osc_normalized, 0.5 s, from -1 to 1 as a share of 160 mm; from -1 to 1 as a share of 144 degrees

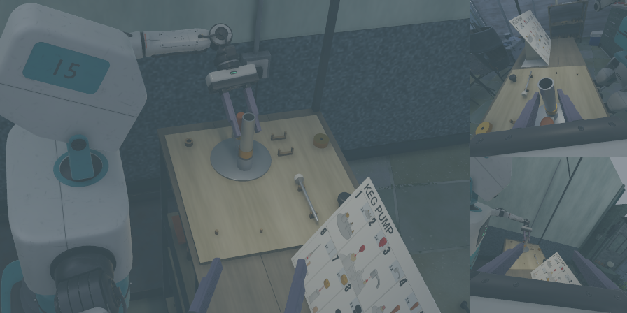R 318 -332 1323, 49 86 -13, 85 -43 31, 128. L 499 323 1000, 12 -80 -59, -99 -15 0, 46. Base. Camera 72 -948 2212, 21 68 -70, 97 -25 6

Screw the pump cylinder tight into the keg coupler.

[0.000, 0.000, 0.000, 0.000, 0.000, 0.000, -1.00, 0.002, 0.000, 0.030, 0.063, 0.018, 0.074, 0.27, 0.000, 0.000, 0.000]
